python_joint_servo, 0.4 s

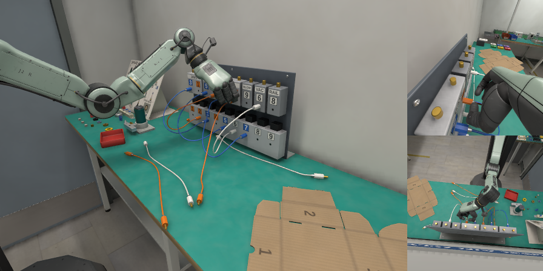R joints -18 48 75 -33 -99 90, 825 132 944, 39 21 -89, 27 -96 -11, 10, tips 22 36 129, 23 77 131, 8 52 89, -14 48 79. Torso joints 528. Base. Camera 547 -690 1194, 19 89 -41, 97 -23 -5
arm.servo_j([-0.315, 0.841, 1.309, -0.572, -1.720, 1.569])
arm.gripper.move(0.010)
arm.move_thumb(0.022, 0.036, 0.129)
arm.move_index(0.023, 0.077, 0.131)
arm.move_middle(0.008, 0.052, 0.089)
arm.move_ring(-0.014, 0.048, 0.079)
torso.move(0.528)
base.move(0.000, 0.000, 0.000)

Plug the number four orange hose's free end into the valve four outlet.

arm.servo_j([-0.320, 0.735, 1.552, -0.661, -1.834, 1.276])
arm.gripper.move(0.009)
arm.move_index(0.023, 0.076, 0.131)
arm.move_ring(-0.014, 0.048, 0.080)
base.move(0.000, 0.000, 0.001)
